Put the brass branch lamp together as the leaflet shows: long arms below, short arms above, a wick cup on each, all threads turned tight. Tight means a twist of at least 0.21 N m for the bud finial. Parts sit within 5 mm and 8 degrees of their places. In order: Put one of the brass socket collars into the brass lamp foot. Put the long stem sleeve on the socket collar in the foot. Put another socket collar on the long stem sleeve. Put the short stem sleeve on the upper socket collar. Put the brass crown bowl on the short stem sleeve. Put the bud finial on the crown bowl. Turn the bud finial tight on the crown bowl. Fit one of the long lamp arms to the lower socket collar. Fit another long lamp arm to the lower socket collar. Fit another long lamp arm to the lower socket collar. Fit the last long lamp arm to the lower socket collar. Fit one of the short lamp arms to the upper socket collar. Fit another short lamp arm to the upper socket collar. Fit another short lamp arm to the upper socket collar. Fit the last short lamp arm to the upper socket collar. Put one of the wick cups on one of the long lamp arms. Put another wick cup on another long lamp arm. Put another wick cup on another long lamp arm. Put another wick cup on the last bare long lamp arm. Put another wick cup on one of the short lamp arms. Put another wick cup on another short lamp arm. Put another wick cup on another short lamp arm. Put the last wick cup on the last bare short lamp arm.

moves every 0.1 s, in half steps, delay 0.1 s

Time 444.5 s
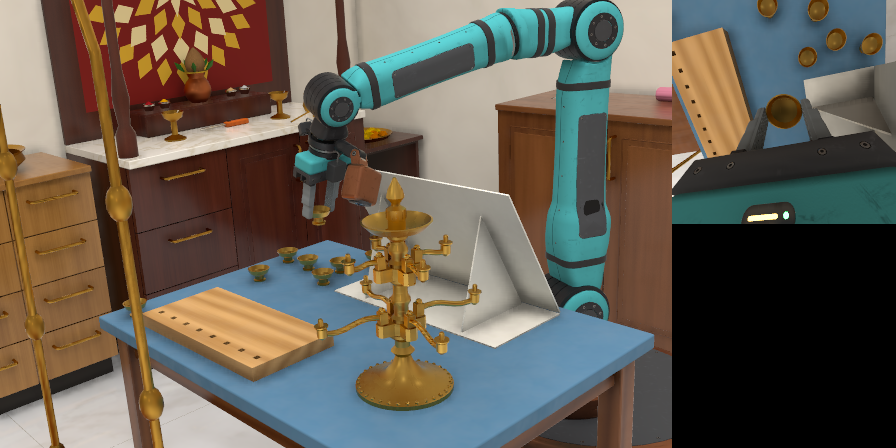C517 R484610644482596521573499568047

R617482394500494500500
R617484394500494500500
R616484392500494500500
R614486390
R612490387497494500500
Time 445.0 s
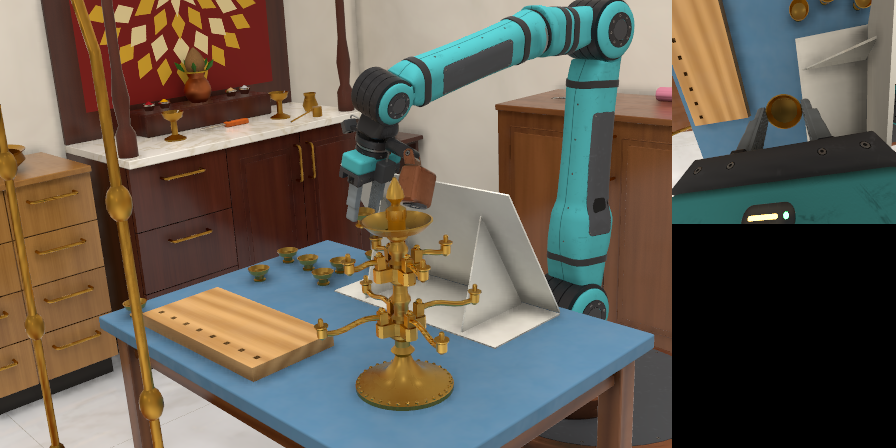C517 R505606623480596522571499571047

R610494386497494500500
R609498384497492500500
R607502381496492498500
R603508377496492498500
R599512375493494498500
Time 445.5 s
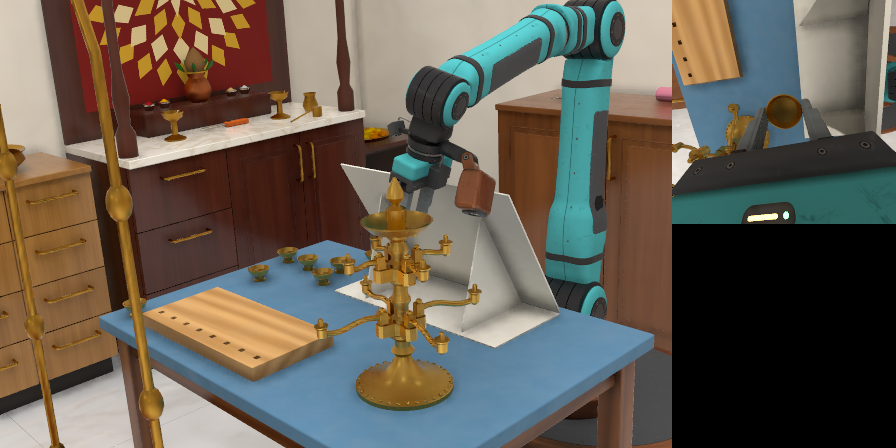C517 R525605601479596520568500573047

R590522371493492498500
R582530374490492498500
R565536382490492498500
R550540398490494498500
R532534423490494498500
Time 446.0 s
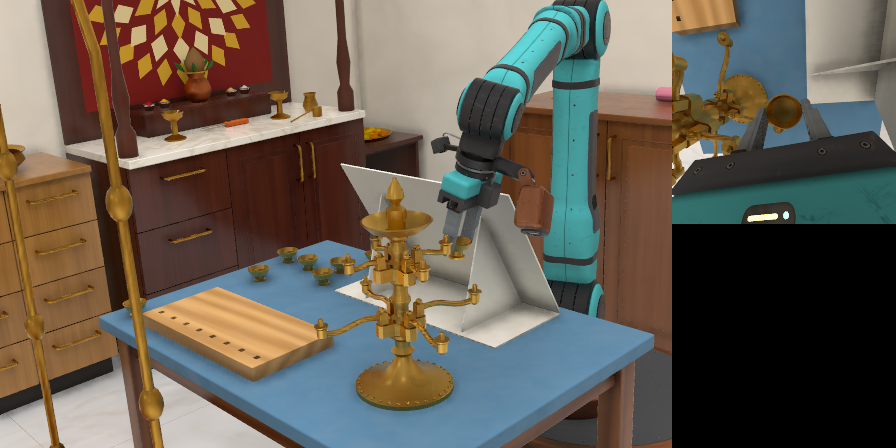C517 R541609577478596516564502576047

R520528446
R510516471
hold
R502502496
hold
